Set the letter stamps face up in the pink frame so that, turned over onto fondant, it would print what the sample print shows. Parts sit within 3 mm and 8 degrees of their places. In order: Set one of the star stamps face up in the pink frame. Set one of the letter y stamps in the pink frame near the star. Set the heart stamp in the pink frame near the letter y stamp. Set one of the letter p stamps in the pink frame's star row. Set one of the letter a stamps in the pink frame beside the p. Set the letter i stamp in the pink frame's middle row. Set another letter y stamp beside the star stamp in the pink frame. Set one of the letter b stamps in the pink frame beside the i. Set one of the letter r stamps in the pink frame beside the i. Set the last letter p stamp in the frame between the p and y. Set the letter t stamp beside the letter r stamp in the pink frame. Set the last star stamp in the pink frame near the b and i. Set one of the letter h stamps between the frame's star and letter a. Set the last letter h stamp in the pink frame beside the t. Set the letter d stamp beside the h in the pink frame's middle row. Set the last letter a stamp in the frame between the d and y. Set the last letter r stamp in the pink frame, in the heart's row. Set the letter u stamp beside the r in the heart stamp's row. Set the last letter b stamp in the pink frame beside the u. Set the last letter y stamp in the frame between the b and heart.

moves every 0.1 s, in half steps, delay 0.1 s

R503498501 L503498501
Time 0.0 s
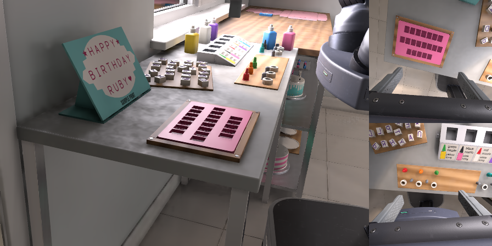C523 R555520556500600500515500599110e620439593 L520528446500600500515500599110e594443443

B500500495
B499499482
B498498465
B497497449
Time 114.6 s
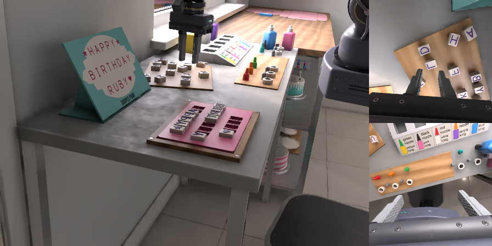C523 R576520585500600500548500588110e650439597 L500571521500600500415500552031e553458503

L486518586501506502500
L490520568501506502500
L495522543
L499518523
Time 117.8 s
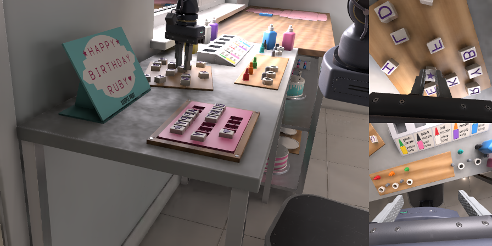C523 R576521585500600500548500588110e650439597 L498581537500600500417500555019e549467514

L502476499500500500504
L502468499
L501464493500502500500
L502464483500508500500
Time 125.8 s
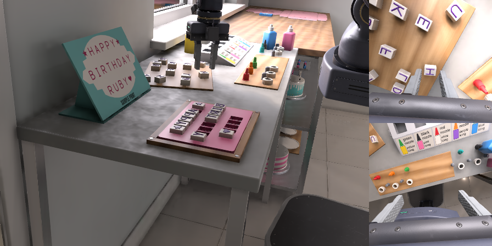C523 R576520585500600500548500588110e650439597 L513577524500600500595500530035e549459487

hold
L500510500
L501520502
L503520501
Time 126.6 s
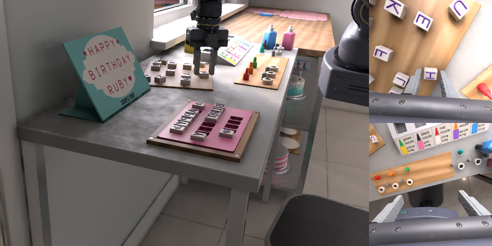C523 R576520585500600500548500588110e650439597 L513581524500600500595500530035e546461489

hold
hold
L502498499500500500481
hold
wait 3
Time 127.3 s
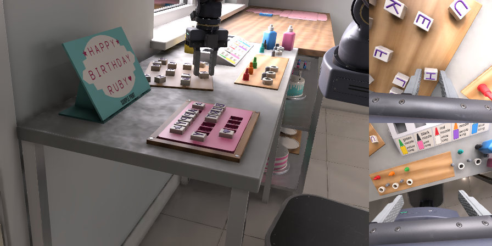C523 R576520585500600500548500588110e650439597 L513581524500600500595500530033e546461489

hold
L502494499
L502486499
L502476499
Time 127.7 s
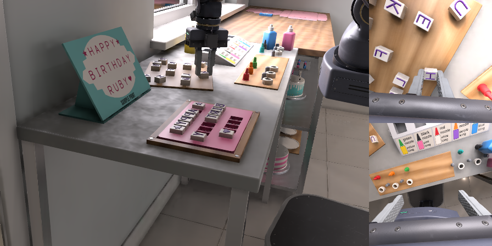C523 R576521585500600500548500588110e650439597 L513581524500600499595500530025e547461489

L503468501
L502464495500502500500
L500462482500504500500
L498466461500510500500
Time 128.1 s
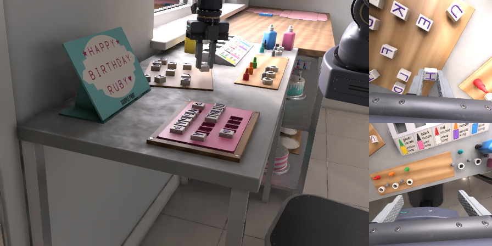C523 R576521585500600500548500588110e650439597 L513574523500600499596500529025e551457485

L496470437500516500500
L492476412500520500500
L491484396500524500500
L488492387500528500500
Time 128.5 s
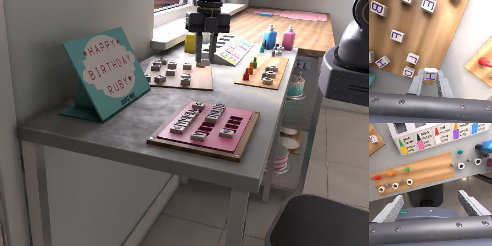C523 R576520585500600500548500588110e650439597 L511568508500600500598500517025e555453473

L489498384500528500500
L489498388500528500500
L489498388500528500500
L488500387498530501500
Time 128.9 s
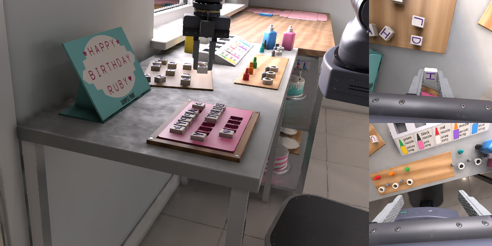C523 R576520585500600500548500588110e650439597 L509568484500600500600500497025e559453461

L488502387498528501500
L488508391500528500500
L491516401500524500500
L494526424498520501500
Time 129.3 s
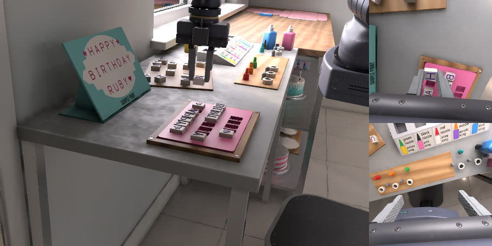C523 R576520584500600500548500588110e650439597 L506569461500600500597500477025e561456453

L497530452498514501500
L499526476
L500516491
hold
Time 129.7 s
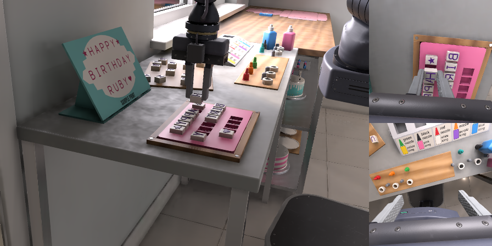C523 R576520584500600500548500588110e650439597 L505575452500600500595500469025e558459450

hold
L503498501
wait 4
L504498503
hold
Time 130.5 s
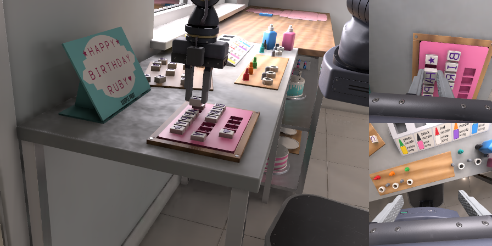C523 R576520584500600500548500588110e650439597 L505576452500600500595500469025e558459450

hold
hold
L500508500
L500518500
L502518499
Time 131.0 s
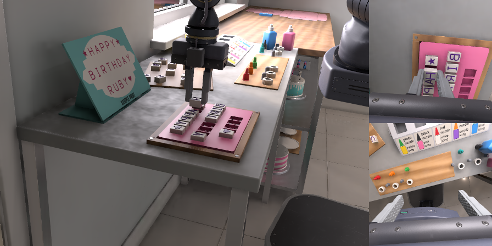C523 R576520584500600500548500588110e650439597 L505578452500600500595500469025e557460450

L502512499
L503510501
L503508501
L503506501
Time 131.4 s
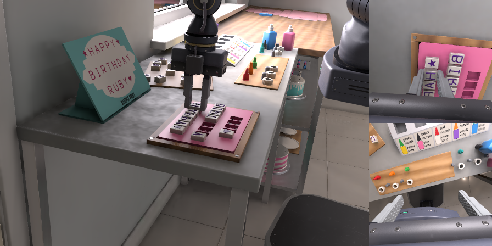C523 R576520584500600500548500588110e650439597 L505581452500600500595500469025e555462449

L502504499
L502502499
hold
hold
L503500501500502500510
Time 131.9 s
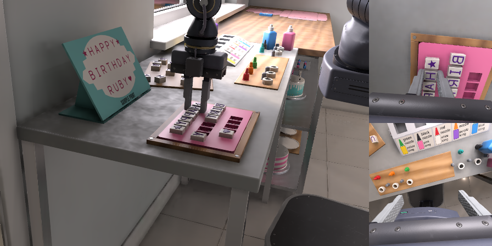C523 R576520584500600500548500588110e650439597 L505581452500600500595500469025e555462449

hold
hold
hold
hold
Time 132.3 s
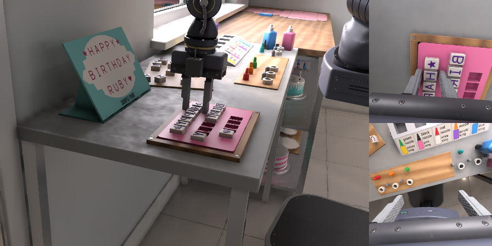C523 R576521584500600500548500588110e650439597 L505582452500600500595500468035e555462449

hold
L503490501
L503480501
L499456507501496502500
L495424516501490502500
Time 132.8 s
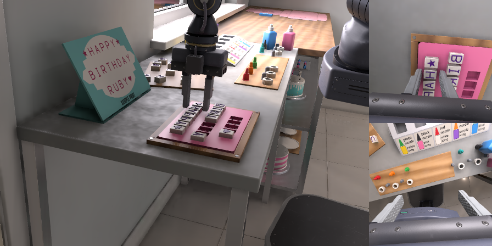C523 R576520584500600500548500588110e650439597 L505578452500600500595500469035e557460450

L487412536500478500500
L477422559500464500500
L468446582500450500500
L462470596500440500500
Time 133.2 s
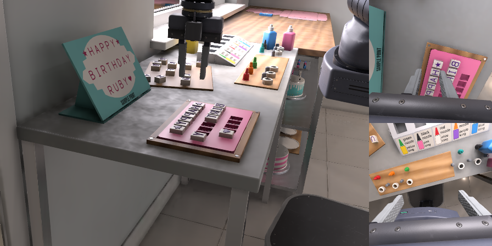C523 R576520584500600500548500588110e650439597 L500562463499600500600501494035e561454456

L461490602500436500500
L459496607500434500500
L459500607500434500500
L462502604500434500500
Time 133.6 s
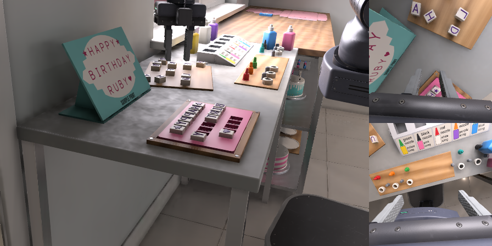C523 R576521584500600500548500588110e650439597 L491561485500600499592500539035e553457467

L462514601501436502500
L466534590501444502500
L474556568500458500500
L483574545502472499500
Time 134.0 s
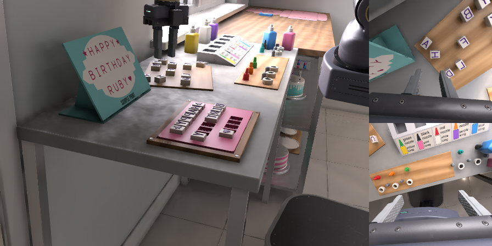C523 R576521585500600500548500588110e650439597 L484568504500600499570500572035e543464480

L492566524501484502500
L497534508501492502500
hold
hold
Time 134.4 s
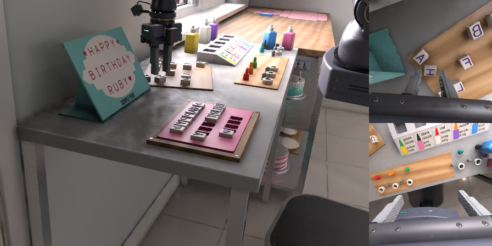C523 R576520584500600500548500588110e650439597 L482577507500600500564500577035e539469484

hold
hold
L503508501
L503518501
L502520499
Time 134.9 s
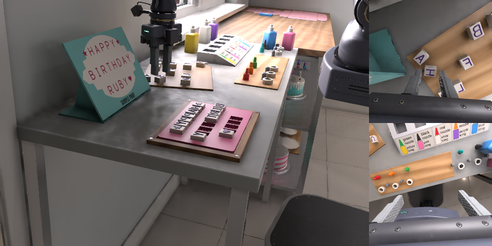C523 R576520585500600500548500588110e650439597 L482578507500600500564500577035e539470484

L502514499
L502508499
L503504501
hold
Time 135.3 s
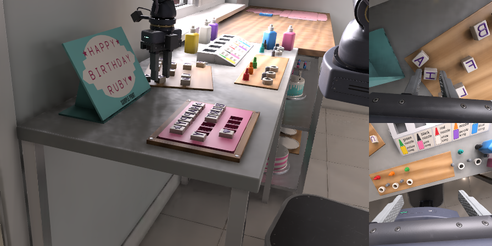C523 R576520585500600500548500588110e650439597 L482581507500600500564500577035e538472484

hold
hold
L502498499500500500481
hold
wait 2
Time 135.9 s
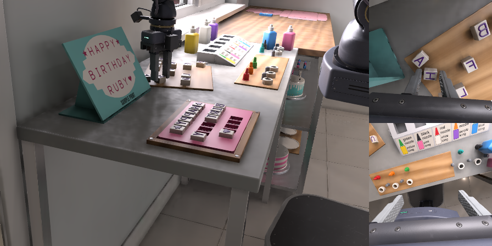C523 R576520585500600500548500588110e650439597 L482581507500600500564500577026e538472484

hold
hold
L502494499
L502484499
L503474501
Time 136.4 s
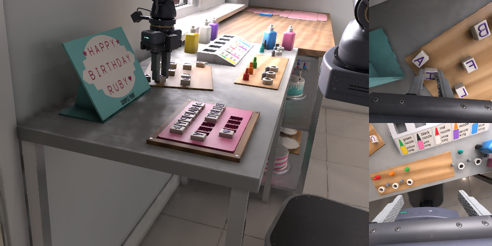C523 R576521585500600500548500588110e650439597 L482581507500600500564500577025e538471484

L503468501
L504466495500496500500
L508464485500488500500e514482484
L516466467500474500500
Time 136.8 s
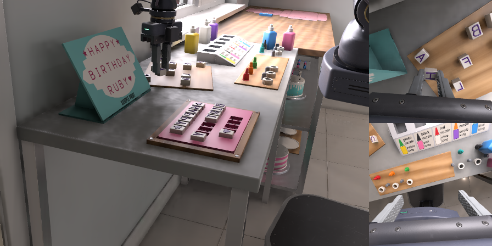C523 R576521585500600500548500588110e650439597 L483574506500600500562500578025e541467482

L524470442500458500500
L530476423500442500500
L536482409500432500500
L541488402500426500500
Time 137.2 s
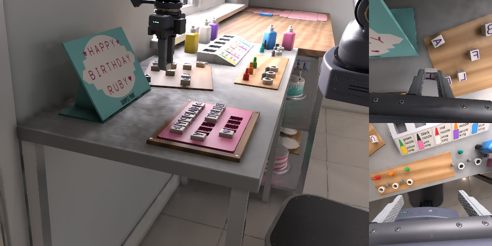C523 R576520585500600500548500588110e650439597 L488569493500600500532500595025e548460476

L541494402500426500500
L540498400500424500500
L539498403500426500500
L540498400500424500500
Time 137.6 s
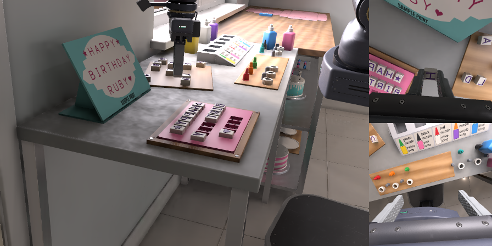C523 R576520584500600500548500588110e650439597 L495568475500600500485500599025e553456471

L540498400500424500500
L539500403499426498500
L541506402499426498500
L539512407500430500500
